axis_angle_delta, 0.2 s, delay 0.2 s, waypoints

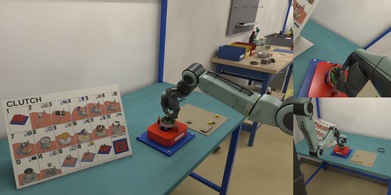R 593 179 117, 0 0 -100, 100 -7 0, 5, tips 22 37 128, 24 71 129, 8 53 86, -13 49 76. Base. Camera -148 694 587, 81 -43 -39, -46 -89 3

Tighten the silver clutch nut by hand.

position: -0.1 0.0 0.0; rotation: 0.02 0.02 -1.00 19.4; gripper: 0.0; thumb: 0.2 1.8 -0.8; index: 0.3 -1.7 -0.9; middle: 0.0 0.0 -0.7; ring: 0.0 0.1 -0.5
base: 0.0 0.0 0.0
